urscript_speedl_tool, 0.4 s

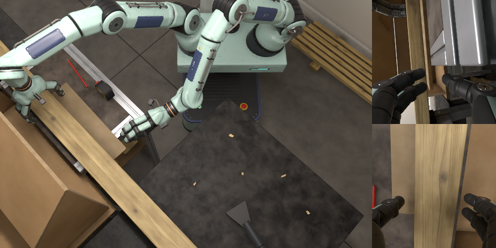R -542 1158 492, 0 100 0, -71 0 -71, 116, tips 0 -70 177, 15 68 178, -15 68 178. L -232 1232 387, -84 21 -50, 17 98 13, 30, tips 0 27 177, 15 -25 178, -15 -25 178. Camera 2164, -1 94 34, 100 1 0

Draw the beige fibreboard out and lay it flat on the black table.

speedl(in_tool([0.002, 0.007, 0.076, 0.00, 0.00, 0.00]), a=5) # right
rq_move(105) # right
set_thumb([0.000, 0.025, 0.000]) # right
set_index([0.000, -0.034, 0.000]) # right
set_middle([0.000, -0.034, 0.000]) # right
speedl(in_tool([-0.023, -0.026, 0.115, 0.01, 0.00, -0.01]), a=5) # left
rq_move(207) # left
set_thumb([0.000, -0.004, -0.001]) # left
set_index([0.000, 0.002, 0.000]) # left
set_middle([0.000, 0.002, 0.000]) # left
